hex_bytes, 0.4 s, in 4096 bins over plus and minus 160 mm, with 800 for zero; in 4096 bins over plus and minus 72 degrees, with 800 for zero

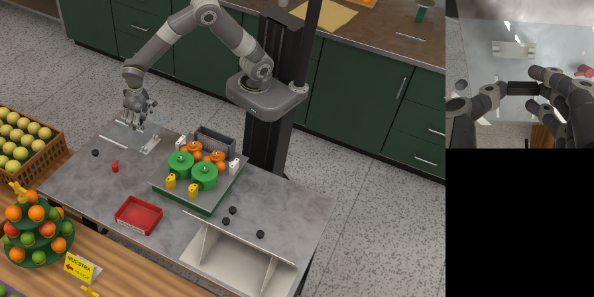R -319 1417 1528, -1 100 0, -48 -1 -88, 44, tips 0 -29 175, 30 21 176, 0 38 180, -30 21 176. Base. Camera 1572, 3 72 70, 100 -4 0

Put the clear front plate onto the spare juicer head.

D3E8186287F2801801CEB800800800800800800800800800800800800800800800
